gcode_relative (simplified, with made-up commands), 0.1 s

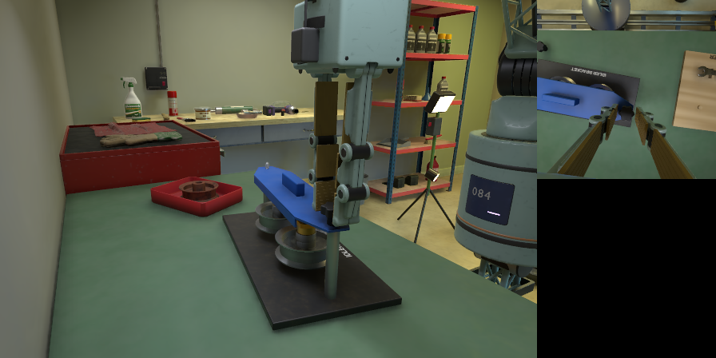R 841 217 159, 0 0 -100, 13 99 0, 44. Camera 1119 573 314, -43 -86 -28, -89 45 0

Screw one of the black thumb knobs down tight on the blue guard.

G91 G1 X0.0 Y-0.2 Z0.4 A0.0 B0.0 C9.1 S43.9
